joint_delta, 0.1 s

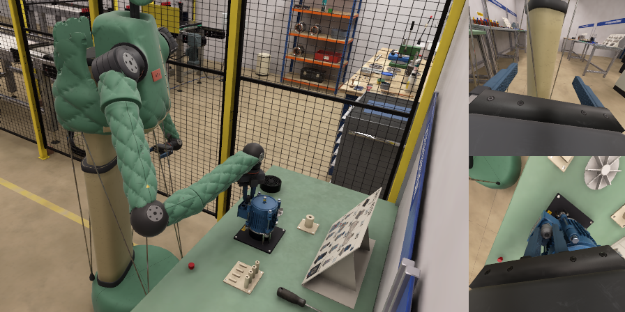R joints 31 42 -54 119 -130 99 122, 585 -165 157, 0 0 -100, 89 46 0, 22. L joints -53 50 -14 98 122 -89 29, -27 354 -4, -38 -92 4, -92 37 -11, 110. Torso joints 911. Base. Camera 656 -1449 1036, -10 88 -47, 99 15 7

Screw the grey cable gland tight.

R497497504499498504524478
